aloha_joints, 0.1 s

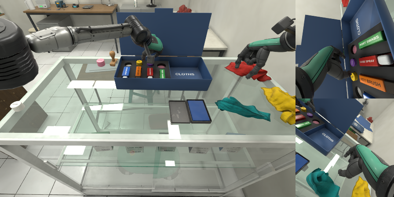R joints 112 78 -105 100 -88 57 -162, 515 -354 133, -2 14 -99, 99 13 0, 33, tips 15 14 125, 15 80 125, 7 43 74, -10 40 66, -21 39 59. L joints 98 13 -104 61 76 -38 -13, 686 -12 93, 50 25 -83, -46 89 -1, 32, tips 15 -14 125, 15 -80 125, 6 -44 74, -10 -41 66, -21 -40 59. Torso joints 360. Base. Head 0 44. Camera 95 0 413, 70 0 -72, 0 -100 0
[1.715, 0.220, -1.823, 1.073, 1.326, -0.659, -0.222, 0.34, 0.015, -0.014, 0.125, 0.015, -0.080, 0.125, 0.006, -0.044, 0.074, -0.010, -0.041, 0.066, -0.021, -0.040, 0.059, 1.946, 1.368, -1.828, 1.750, -1.535, 0.988, -2.835, 0.34, 0.015, 0.014, 0.125, 0.015, 0.080, 0.125, 0.007, 0.043, 0.074, -0.010, 0.040, 0.066, -0.021, 0.039, 0.059, 0.360, 0.000, 0.000, 0.000, -0.002, 0.768]

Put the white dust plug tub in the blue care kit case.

[1.773, 0.275, -1.838, 1.177, 1.324, -0.686, -0.171, 0.36, 0.015, -0.012, 0.125, 0.015, -0.081, 0.125, 0.006, -0.044, 0.074, -0.010, -0.041, 0.066, -0.021, -0.039, 0.060, 1.944, 1.368, -1.829, 1.751, -1.537, 0.985, -2.834, 0.34, 0.015, 0.014, 0.125, 0.015, 0.080, 0.125, 0.007, 0.043, 0.075, -0.010, 0.040, 0.066, -0.020, 0.039, 0.059, 0.361, 0.000, 0.000, 0.000, -0.002, 0.767]
